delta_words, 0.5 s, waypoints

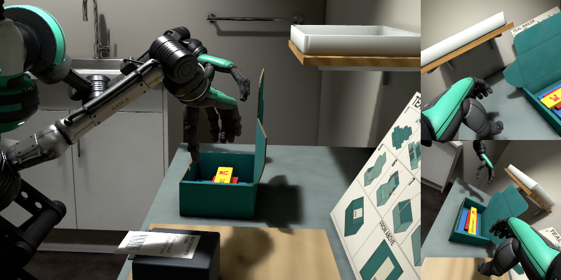R -4 267 950, 8 98 16, 47 -18 87, 71, tips 15 4 124, 21 90 125, 4 89 125, -12 90 122, -27 92 108. L 46 263 1372, 20 93 -29, -95 26 16, 66, tips 15 -6 124, 21 -87 125, 4 -87 125, -13 -88 121, -28 -90 109. Base. Camera 1245, 0 26 97, 100 -1 0

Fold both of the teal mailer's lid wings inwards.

R right 29 up 14 near 44 tipaway 10 ccw 32 tipright 5 open 1t500500500i500501500m500500500r500500500 L right 33 down 2 near 23 tipnear 30 ccw 2 tipleft 5 open 1t500500500i500500500m500500500r500500500
